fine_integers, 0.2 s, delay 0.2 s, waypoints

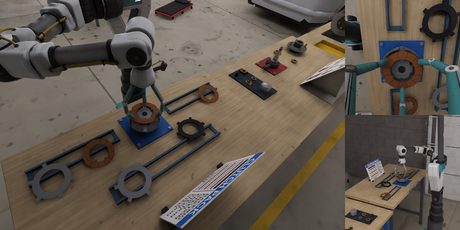R 481 -179 97, 1 0 -100, 87 -49 1, 91, tips 0 -51 199, 46 26 200, -46 27 199. Base. Camera 894 -400 621, -49 43 -76, 59 80 8
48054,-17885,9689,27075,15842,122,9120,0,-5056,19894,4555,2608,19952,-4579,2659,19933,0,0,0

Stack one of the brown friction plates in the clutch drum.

47811,-17737,9330,27121,15945,-47,7638,0,-3064,19688,1853,1106,19556,-1781,1056,19438,-6,4,0
